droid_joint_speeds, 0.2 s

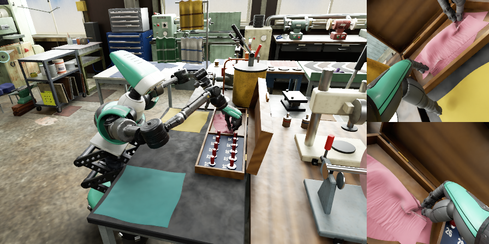R joints 132 37 -85 88 75 -79 47, 691 -110 33, 0 0 -100, 100 9 0, 0, tips 14 37 125, 23 49 125, 7 52 126, -10 42 56, -22 42 51. L joints 131 45 -80 108 80 -83 50, 595 95 27, -5 0 -100, -97 24 5, 95, tips 15 9 124, 24 -102 126, 6 -102 125, -10 -40 66, -21 -39 59. Torso joints 40. Base. Camera 633 -1125 606, -16 87 -47, 99 16 -3

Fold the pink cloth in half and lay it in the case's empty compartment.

[0.00, 0.00, 0.00, 0.00, 0.00, 0.00, 0.00, 1.00, 0.000, 0.000, 0.000, 0.000, 0.000, 0.000, 0.000, 0.000, 0.000, 0.000, 0.000, 0.000, 0.000, 0.000, 0.000, 0.00, -0.01, 0.00, 0.01, 0.00, 0.00, 0.02, 0.03, 0.000, 0.000, 0.000, 0.000, 0.000, 0.000, 0.000, 0.000, 0.000, 0.000, 0.000, 0.000, 0.000, 0.000, 0.000, 0.000, 0.000, 0.000, 0.00]
